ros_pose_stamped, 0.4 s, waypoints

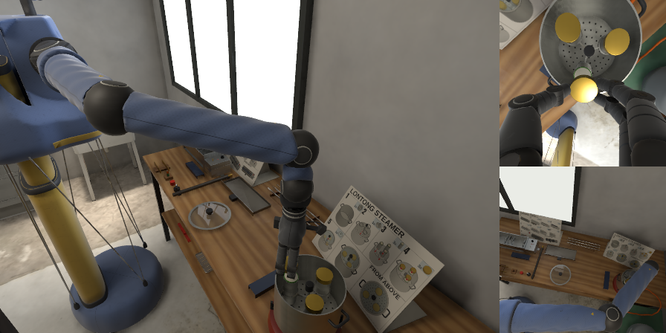R 403 -1098 263, 0 2 -100, -81 -58 -1, 41, tips 0 -32 176, 15 32 178, -15 31 178. Base. Camera -16 -1479 916, 51 69 -51, 80 -60 -1
pose: {position: {x: 0.4031, y: -1.0978, z: 0.2633}, orientation: {x: -0.889, y: 0.457, z: 0.003, w: 0.007}}
gripper: {position: 0.0405}
thumb: {thumb_x: 0.0000, thumb_y: -0.0319, thumb_z: 0.1759}
index: {index_x: 0.0152, index_y: 0.0316, index_z: 0.1778}
middle: {middle_x: -0.0152, middle_y: 0.0308, middle_z: 0.1780}
base: {forward: 0.0000, left: 0.0000, turn_left: 0.000}

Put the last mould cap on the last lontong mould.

pose: {position: {x: 0.4043, y: -1.0987, z: 0.2600}, orientation: {x: -0.889, y: 0.457, z: 0.002, w: 0.002}}
gripper: {position: 0.0258}
thumb: {thumb_x: 0.0000, thumb_y: -0.0190, thumb_z: 0.1725}
index: {index_x: 0.0152, index_y: 0.0211, index_z: 0.1755}
middle: {middle_x: -0.0152, middle_y: 0.0211, middle_z: 0.1752}
base: {forward: 0.0000, left: 0.0001, turn_left: -0.001}
